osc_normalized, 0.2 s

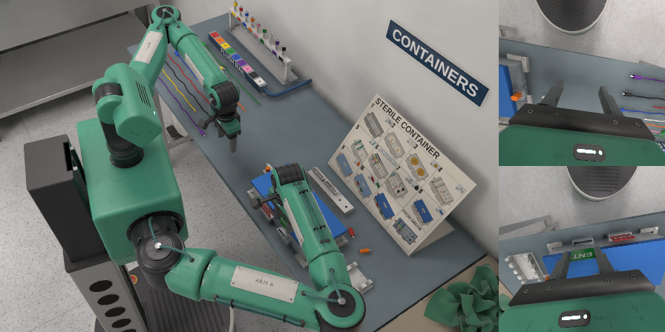R 429 -132 114, 1 0 -100, -21 98 0, 49. L 372 232 107, 0 0 -100, -21 98 0, 70. Base. Camera 82 -794 1274, 21 60 -77, 94 -34 0

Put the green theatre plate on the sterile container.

[-0.002, -0.002, -0.090, 0.000, 0.000, 0.000, 0.23, 0.002, 0.001, -0.001, 0.000, 0.000, 0.000, -0.27, 0.000, 0.000, 0.000]
